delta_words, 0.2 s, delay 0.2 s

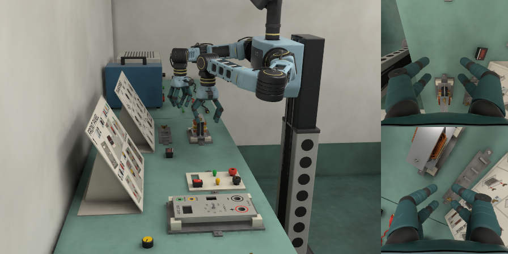R -43 493 1843, 0 100 0, -77 0 -64, 25, tips 19 -20 131, 19 20 131, -19 20 131, -19 -20 131. L 68 474 1556, 0 100 0, -100 0 -9, 55, tips 19 36 131, 19 -35 131, -19 -35 131, -19 36 131. Base. Camera 635, 0 31 95, 100 -1 0

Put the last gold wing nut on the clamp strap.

R left 26 down 1 away 23 ccw 17 open 1t500500500i500500500m500500500r500500500 L right 0 open 1t500500500i500500500m500500500r500501500 B500500500
